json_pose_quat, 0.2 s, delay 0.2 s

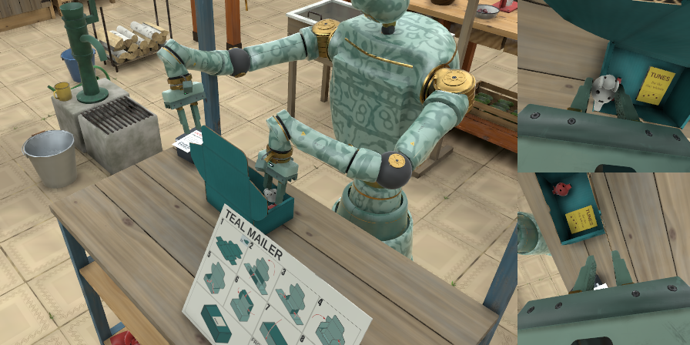R 615 -230 239, 1 32 -95, 100 -3 0, 28. L 541 55 128, 15 2 -99, 7 -100 -1, 37. Base. Camera 1201 858 1001, -48 -63 -61, -79 61 -1
{"right": {"position": [0.615, -0.230, 0.239], "rotation": [0.112, -0.707, -0.689, -0.116], "gripper": 0.028}, "left": {"position": [0.541, 0.055, 0.128], "rotation": [0.006, -0.996, -0.037, -0.076], "gripper": 0.037}, "base": [0.000, 0.000, 0.000]}

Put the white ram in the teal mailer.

{"right": {"position": [0.615, -0.230, 0.238], "rotation": [0.113, -0.707, -0.689, -0.116]}, "left": {"position": [0.566, -0.022, 0.106], "rotation": [0.005, -0.996, -0.030, -0.087], "gripper": 0.033}}
